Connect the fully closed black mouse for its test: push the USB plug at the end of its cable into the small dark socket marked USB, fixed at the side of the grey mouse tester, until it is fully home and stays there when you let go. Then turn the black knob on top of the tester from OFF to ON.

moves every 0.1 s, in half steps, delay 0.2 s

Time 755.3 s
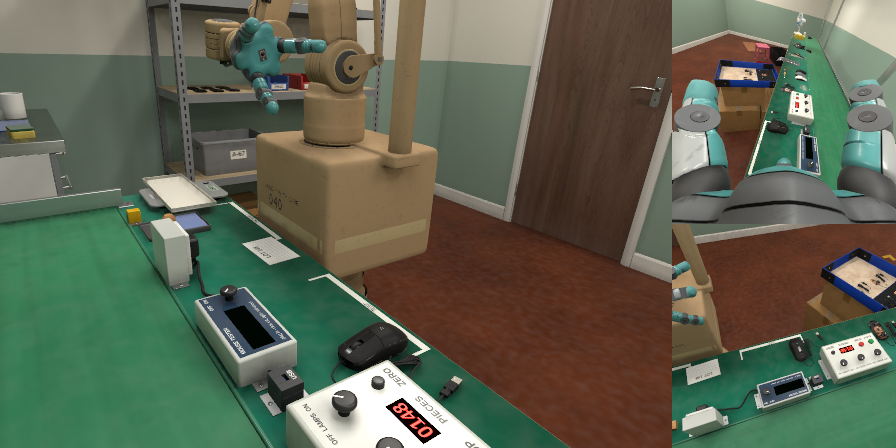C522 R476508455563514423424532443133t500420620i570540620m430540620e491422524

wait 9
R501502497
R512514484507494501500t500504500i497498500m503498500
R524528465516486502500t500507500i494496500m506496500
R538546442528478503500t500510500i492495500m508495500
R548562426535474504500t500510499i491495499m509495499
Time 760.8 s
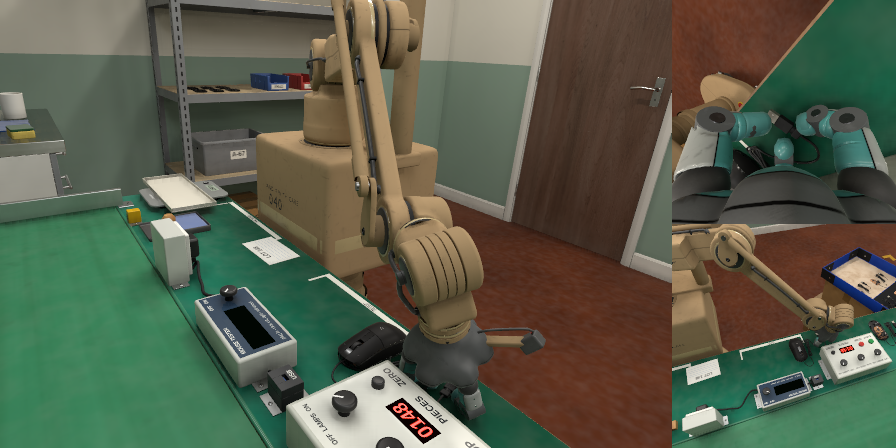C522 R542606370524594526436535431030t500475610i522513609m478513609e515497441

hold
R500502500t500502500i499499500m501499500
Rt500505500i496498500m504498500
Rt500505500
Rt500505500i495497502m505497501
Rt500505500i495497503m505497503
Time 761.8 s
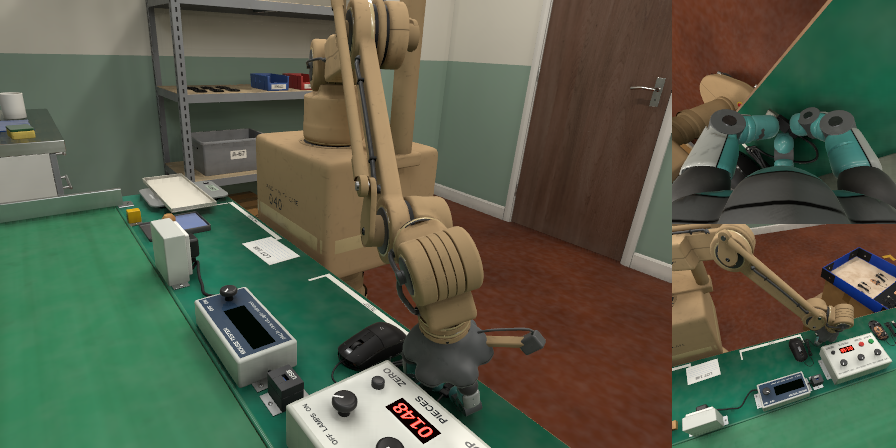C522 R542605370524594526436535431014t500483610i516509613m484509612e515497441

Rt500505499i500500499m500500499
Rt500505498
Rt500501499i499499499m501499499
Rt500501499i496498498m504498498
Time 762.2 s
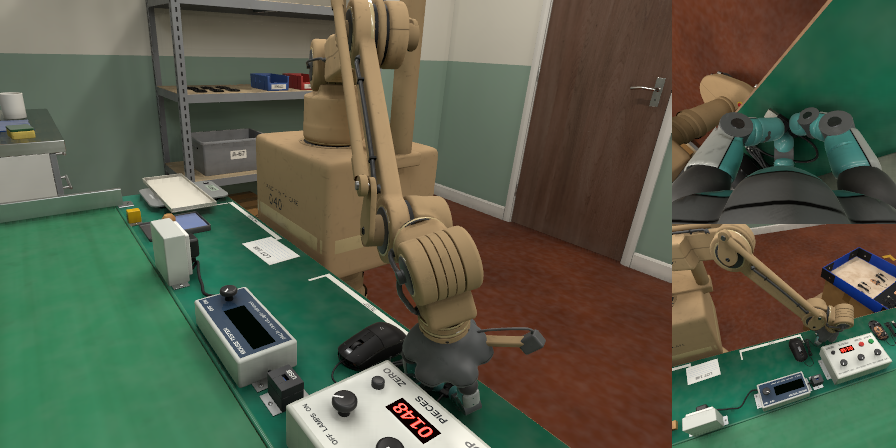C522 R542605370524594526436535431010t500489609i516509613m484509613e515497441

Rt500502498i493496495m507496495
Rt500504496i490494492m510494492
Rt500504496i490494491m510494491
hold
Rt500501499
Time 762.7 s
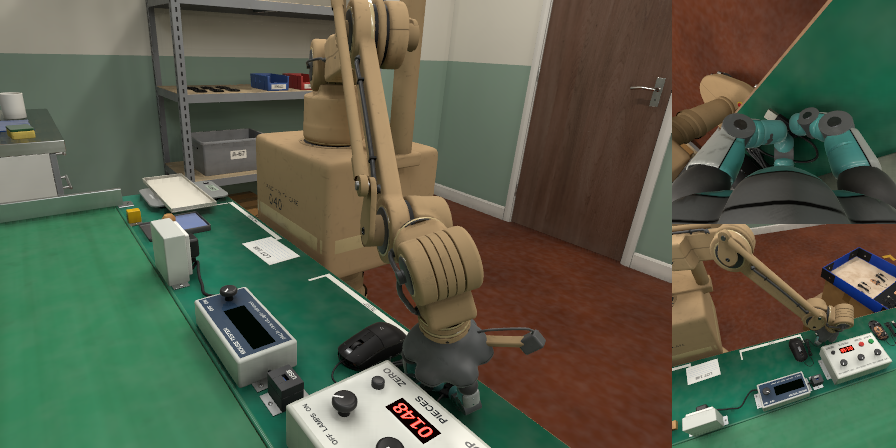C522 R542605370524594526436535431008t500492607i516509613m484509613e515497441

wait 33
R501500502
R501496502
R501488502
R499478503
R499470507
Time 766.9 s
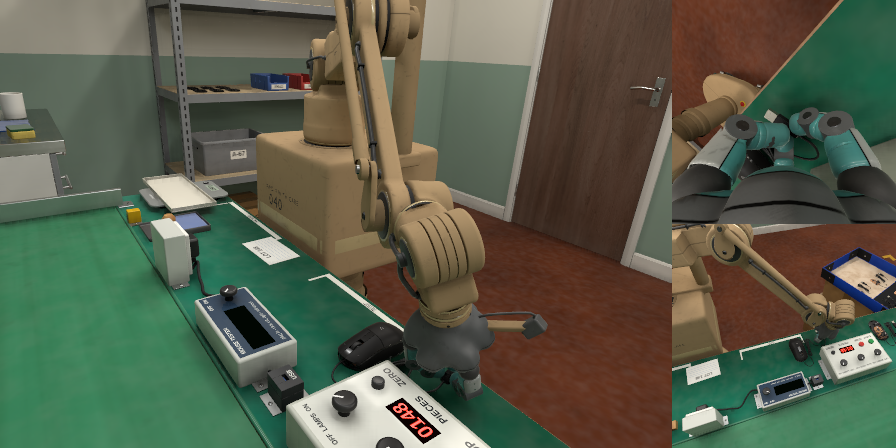C522 R542600371524594526436535431007t500495604i515509613m484509613e515491442

hold
R493486505495504504500
R484472509489508509500
R473456514485514515500
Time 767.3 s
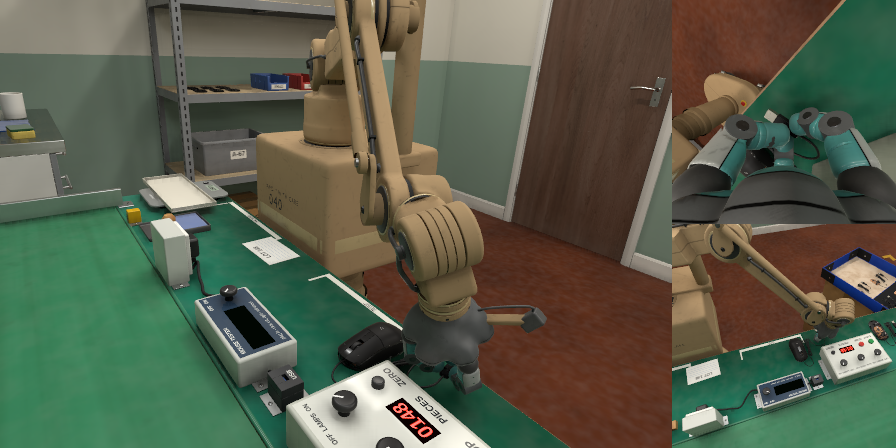C522 R541599371524594526436535431007t500495604i515509613m484509613e515490442

R466446517481518521500
R461442521477520523500
R457442526476518524500
R449448529476516524500
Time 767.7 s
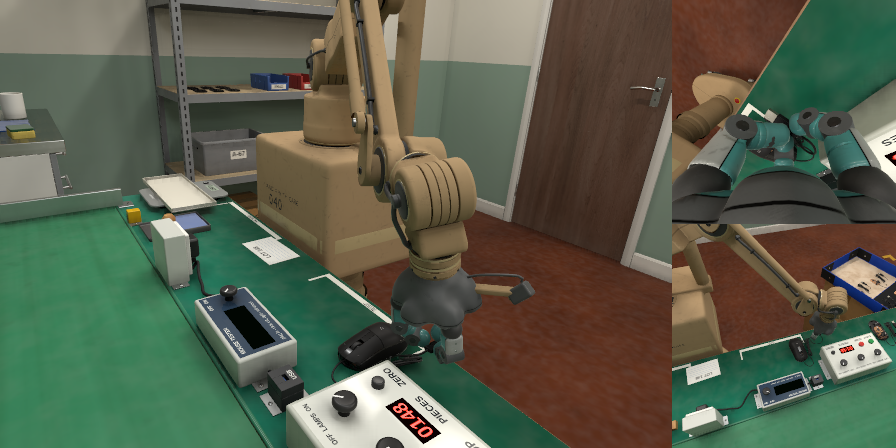C522 R535589374514598512426518436007t500495604i515509613m484509613e514476447

R442452532474512525500
R436458539474508525500
R432464545472506525500
R430474548469504524500
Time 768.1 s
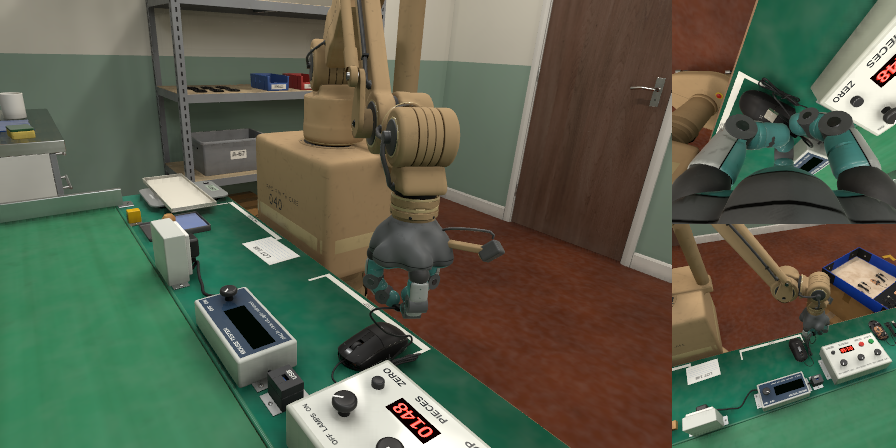C522 R524579380498600493418494443007t500495604i515509613m484509613e513459457

R429484551469504524500
R428494556471504524500
R429502557471504524500
R436512554472506521500
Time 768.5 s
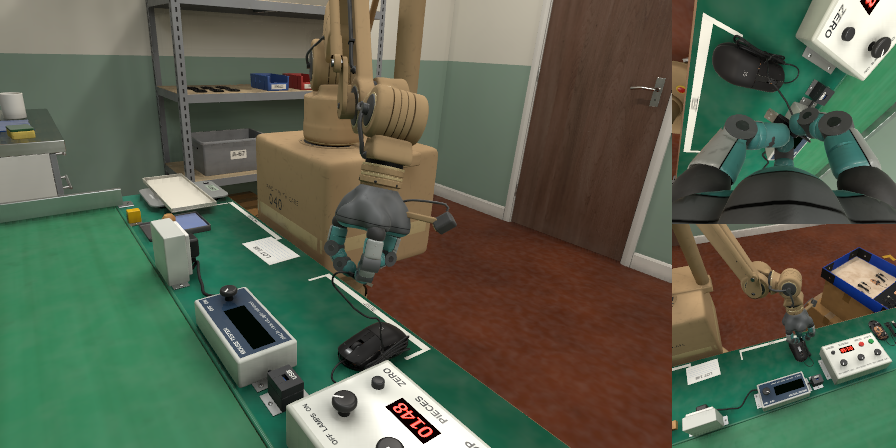C522 R509574390481594472419469450007t500495604i515509613m484509613e511448466

R459512536482504514500
hold
hold
R500500500
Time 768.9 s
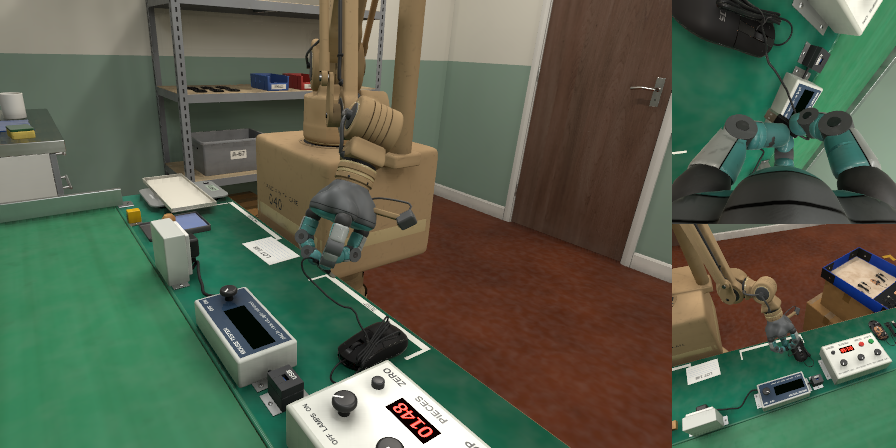C522 R498576399469585458423452458007t500495604i515509613m484509613e509447466

hold
R498500501501500502500
R495502502505500502500
R487506506514500502500
R478512510524500505500
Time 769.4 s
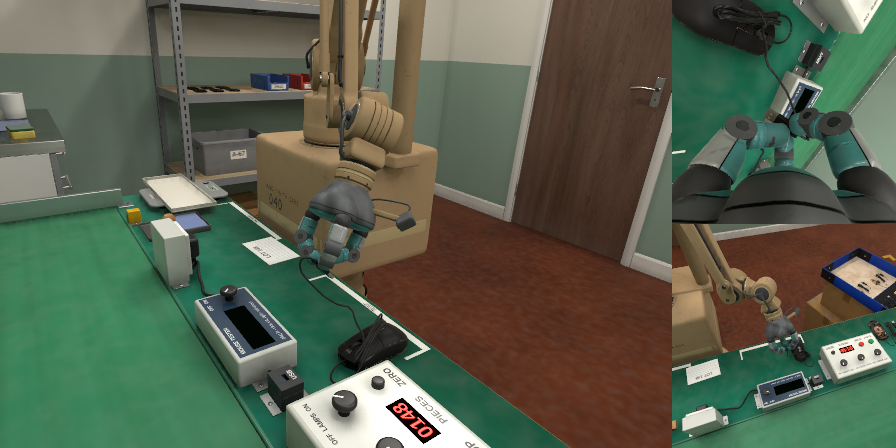C522 R498576399469585458423451458007t500495604i515509613m484509613e509448466

R469518509528500509500
R463534495522500515500
R460548478510500518500
R465544454494502516500
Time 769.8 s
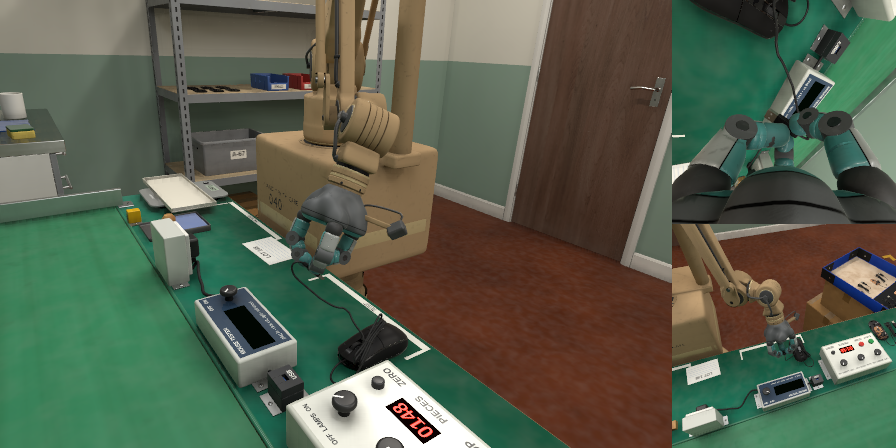C522 R494578401465589471425455451007t500495604i515509613m484509613e508449465

R474528435480502513500
R482514425471500513500
R487504421468500512500
R491500425469502509500
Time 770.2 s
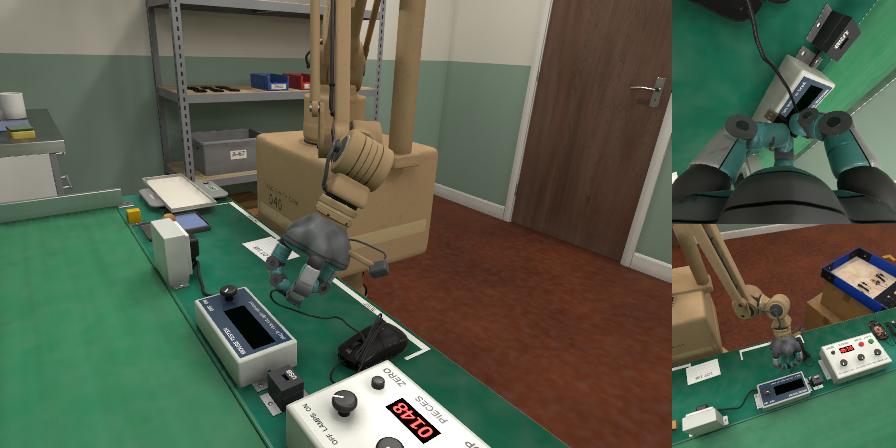C522 R487587392455584470430446453007t500495604i515509613m484509613e507460455

R493500435472502506500
R496504447476500504500
R499508457479500503500
R501508467485500500500
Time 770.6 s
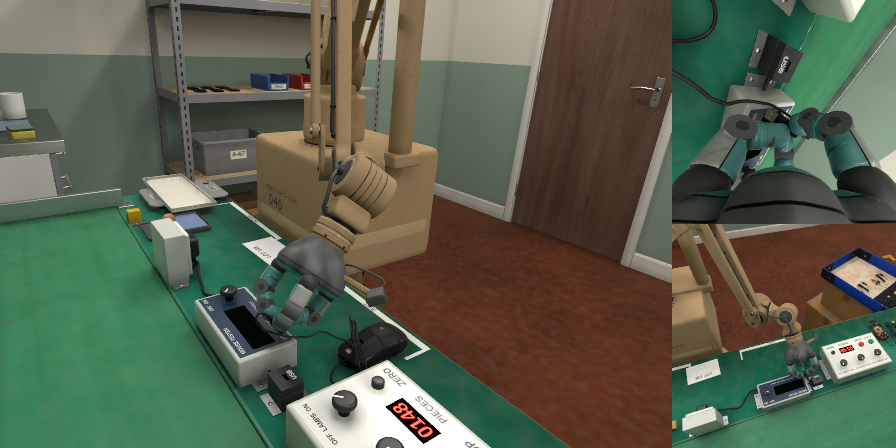C522 R484588377450573454434433467007t500495604i515509613m484509613e507467451

R501508478491500500500
R501504488496500500500
Rt500501500i488493490m512493490
hold
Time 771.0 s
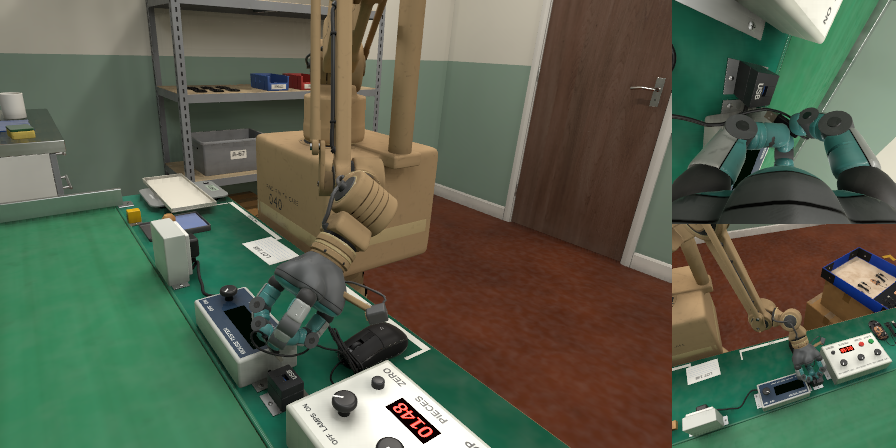C522 R484590369449567446434429474007t500495604i515509613m484509613e507473448

hold
Rt500502499i488493489m512493489
Ri488493488m512493488
Rt500501499
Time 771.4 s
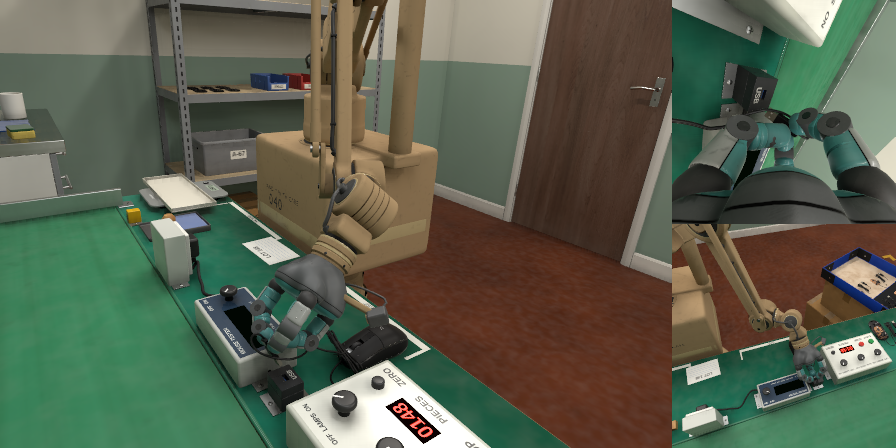C522 R484590369449567446434429475005t500496604i515509614m485509614e508473448

R500500500499498498500
R502504499501496493500
R503506497502494490500
R504506494501494493500
R506504493500496496500
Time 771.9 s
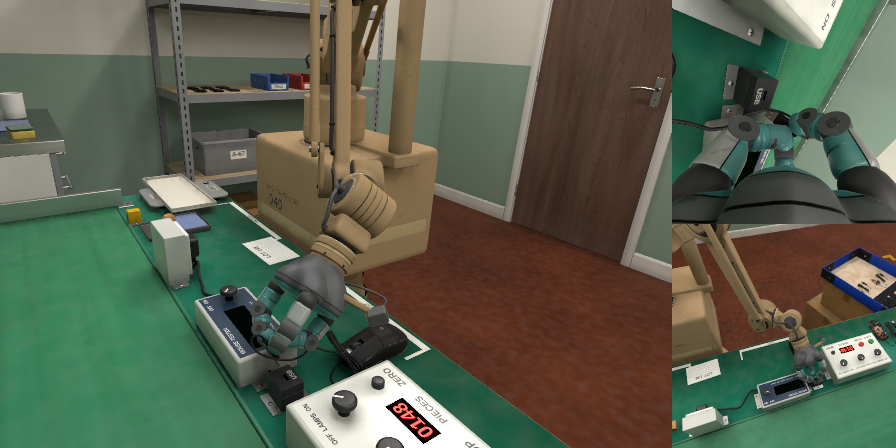C522 R484590369451568445433431474004t500497603i515509614m485509614e507473448

R507502490501498497500t500501499i487493487m513492487
R507500490
R506500493t500501500
R505500496
